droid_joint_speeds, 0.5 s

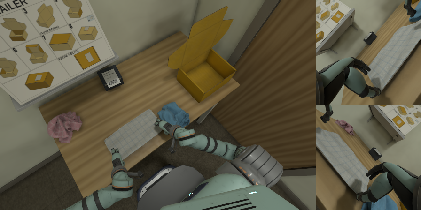R joints -1 27 -28 136 21 -86 58, 370 -160 62, 21 3 -98, 97 13 21, 49, tips 13 9 105, 17 71 106, 3 70 105. L joints 51 47 -83 133 31 -104 124, 375 92 62, 21 -3 -98, -96 16 -21, 49, tips 13 -9 104, 18 -71 105, 3 -70 105. Torso joints 260. Base. Camera 196 24 897, 32 -28 -91, -60 -80 3

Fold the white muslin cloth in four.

[0.46, 0.16, 0.22, 0.01, 1.09, -0.49, -0.19, 0.34, 0.000, 0.000, 0.000, 0.000, 0.000, 0.000, 0.000, 0.000, 0.000, 0.49, 0.30, 0.06, -0.02, 0.48, 0.80, -0.79, 0.35, 0.000, 0.000, 0.000, 0.000, 0.000, 0.000, 0.000, 0.000, 0.000, -0.002, 0.000, 0.000, 0.000]
